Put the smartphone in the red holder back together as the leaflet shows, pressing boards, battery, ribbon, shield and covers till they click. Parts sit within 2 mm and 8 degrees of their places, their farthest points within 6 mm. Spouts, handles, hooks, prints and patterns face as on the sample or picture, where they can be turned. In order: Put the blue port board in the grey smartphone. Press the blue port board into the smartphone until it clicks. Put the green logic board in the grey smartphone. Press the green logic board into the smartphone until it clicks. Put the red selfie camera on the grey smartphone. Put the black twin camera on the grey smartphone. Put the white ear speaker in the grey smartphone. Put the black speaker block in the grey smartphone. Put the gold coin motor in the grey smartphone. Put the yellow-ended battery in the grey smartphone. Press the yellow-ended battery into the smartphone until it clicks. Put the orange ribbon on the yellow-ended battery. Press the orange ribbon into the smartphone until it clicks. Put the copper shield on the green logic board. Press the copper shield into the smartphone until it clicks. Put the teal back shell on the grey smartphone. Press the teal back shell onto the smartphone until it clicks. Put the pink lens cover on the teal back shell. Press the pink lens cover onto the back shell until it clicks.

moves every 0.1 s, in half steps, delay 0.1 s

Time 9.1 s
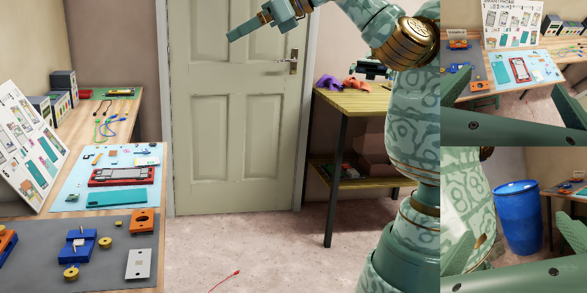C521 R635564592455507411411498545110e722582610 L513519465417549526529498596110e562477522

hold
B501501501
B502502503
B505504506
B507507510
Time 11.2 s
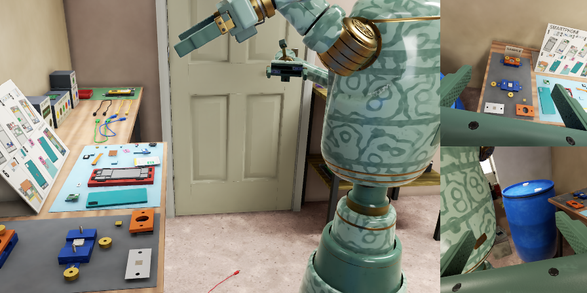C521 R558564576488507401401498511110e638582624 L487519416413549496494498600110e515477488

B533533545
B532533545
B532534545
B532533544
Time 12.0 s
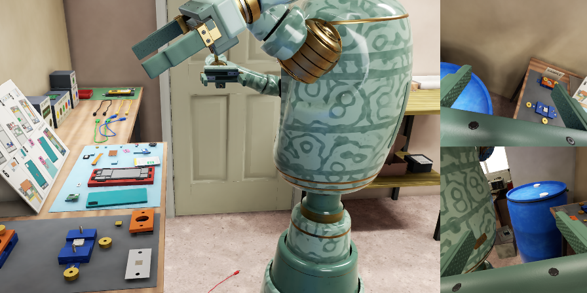C521 R503564546516506402401498484110e563582612 L479518372418549472467498594110e485477447

B529529540
B528528538
B526527536
B525525534
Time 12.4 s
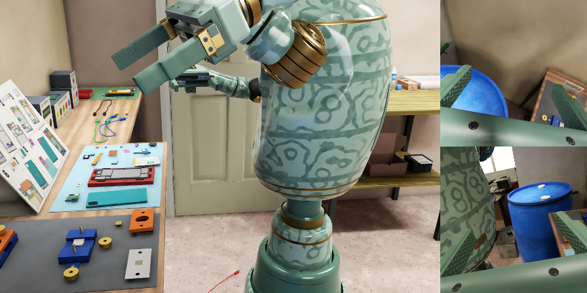C521 R486564531526506404403498474110e542582604 L479519356421549464458498591110e479477433

B523523532
B522521529
B520520527
B518518524
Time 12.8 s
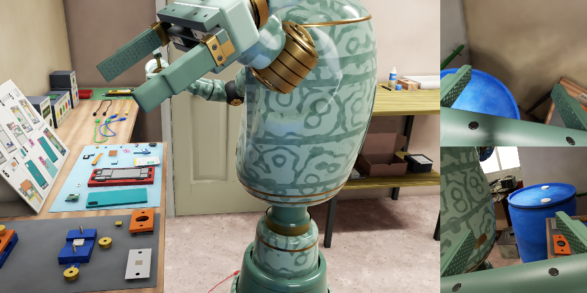C521 R471564516535507406406498465110e519582594 L481519341424549457450498586110e473477417

B516516521
B514513518
B511511516
B509509513
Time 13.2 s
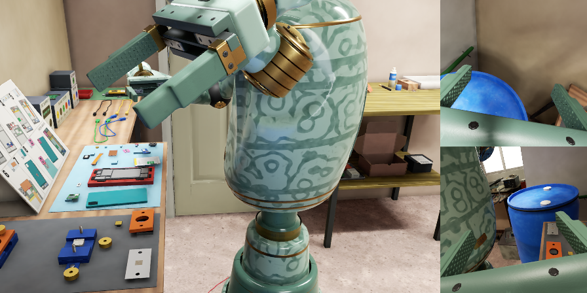C521 R462564505541507409409498459110e502582584 L483519330427550452444498583110e470477404

B507506509
B504504505
hold
hold
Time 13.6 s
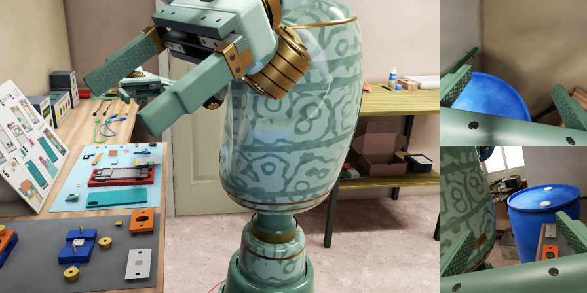C521 R459564502542507410410498457110e499582582 L484519327428550451443498582110e469477401

hold
hold
R500500500
hold
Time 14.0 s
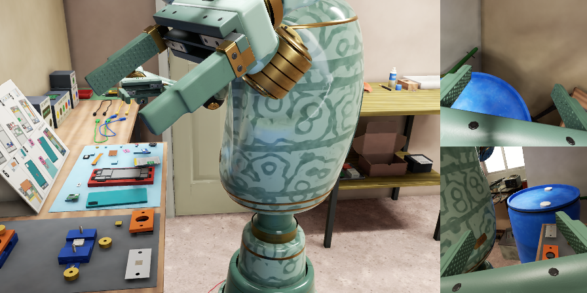C521 R459564502542507410410498458110e499582582 L484519328428549451443498582110e469477401

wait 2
R500498500
R498494496496502500500
R494486494492504501500e500500500
R493478489486506501500e500498502
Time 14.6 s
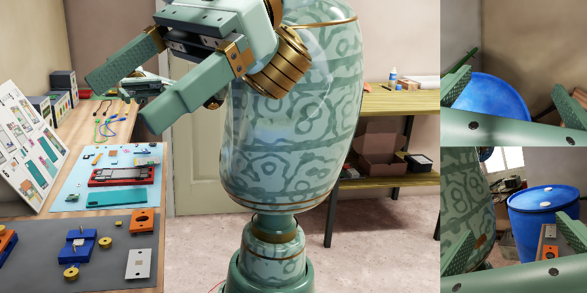C521 R459564501542506409409497458110e499582581 L484519328428549451443498582110e469477401

R489470487482510501500e500500502
R483464485478512500500e502502498
R479454485474516500500e502502498
R473446484470520498500e502502498
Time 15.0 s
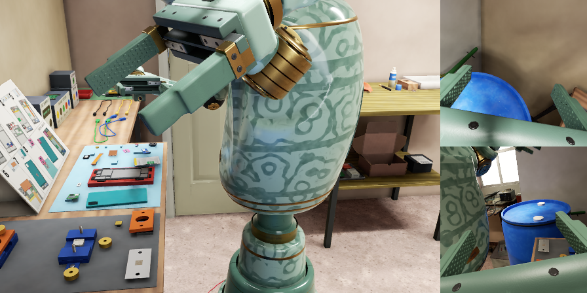C521 R457558499536495407407492464110e499582582 L484519328428549451443498582110e469477401

R467442488468522494500e502504500
R461436491467524490500e502502498
R452432497463528485500e504502498
R444432502463532479500e506504498
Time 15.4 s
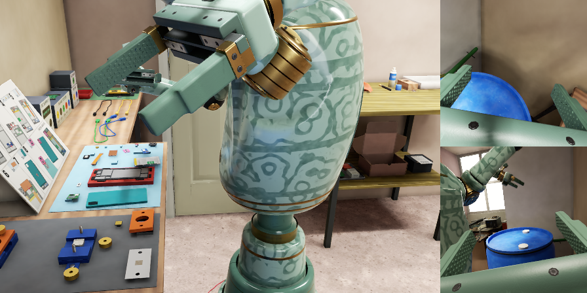C521 R450546496521473406402489482110e499583581 L484519328428549451443498582110e469477401

R433438509464534473500e504506498
R423446517464536467500e504504498
R414458522467536460500e506504496
R410476526471536452500e506506496
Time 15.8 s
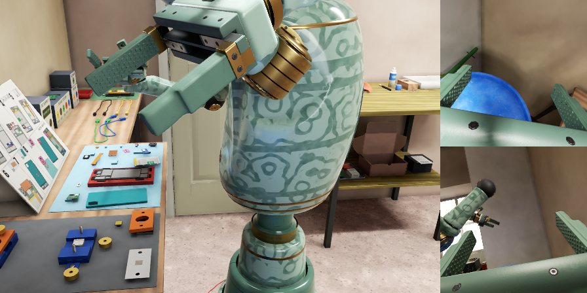C521 R433531499487446417401509510110e499583581 L484519328428549451443498582110e469477401

R408500528476536446500e506506498
R408524528482534441500e506506498
R414548526488530435500e508506499
R425570535497530434500
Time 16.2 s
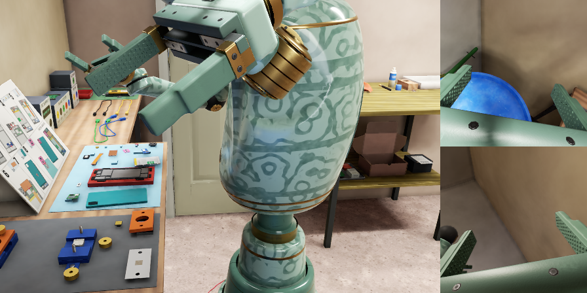C521 R416532504452445432414543526110e500584581 L484519328428549451443498582110e469477401

R438586556508532438500e525502516
R454594587520536443500e536496529
R476598609532534448500e545492539
R498598618543530451500e551488546
